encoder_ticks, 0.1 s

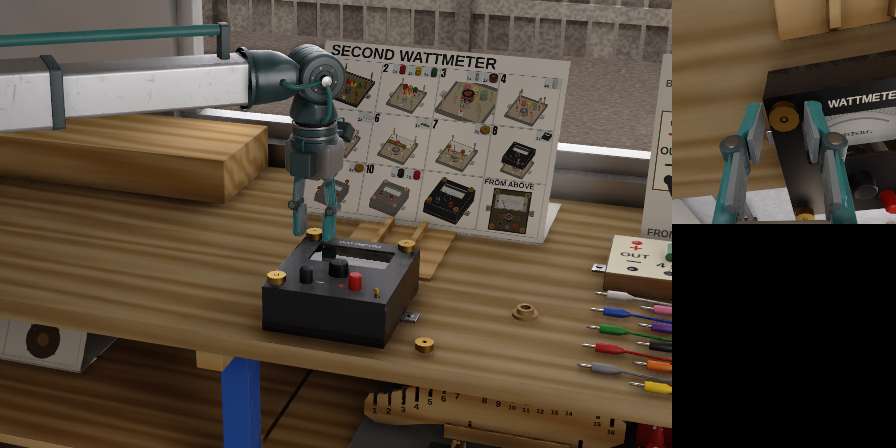R joints -36 88 226 226 0 -88 -42, 786 539 85, 0 0 -100, 98 -20 0, 33. Torso joints 607. Base. Camera 1167 -916 702, -22 90 -38, 97 24 1
1636,3055,226,226,2049,1042,1567,33,607,0,0,2048

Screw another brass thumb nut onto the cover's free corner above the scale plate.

1636,3055,226,226,2049,1041,1124,33,607,0,0,2048
